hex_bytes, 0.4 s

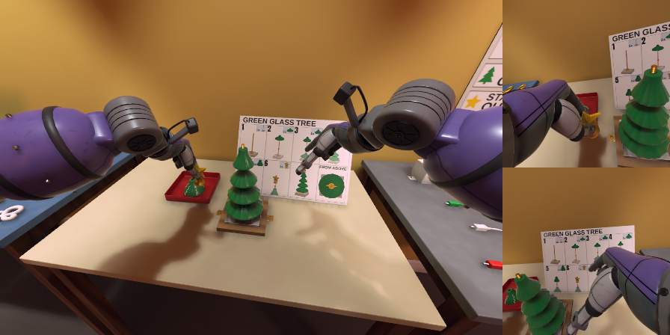R 129 214 393, -57 79 25, 40 -1 92, 70, tips 15 -12 123, 15 104 124, 6 43 74, -10 41 66. L -146 274 421, 29 95 13, 28 5 -96, 0, tips 15 -37 124, 16 -56 125, 7 -45 63, -10 -42 57. Base. Head 8 32. Camera 473, 0 52 85, 100 0 0

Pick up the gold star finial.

7A88057CF80080080043E800800800800800800800800800800800800B257D44FC8068007E5FFF800800800800800800800800800800800800800800800800800
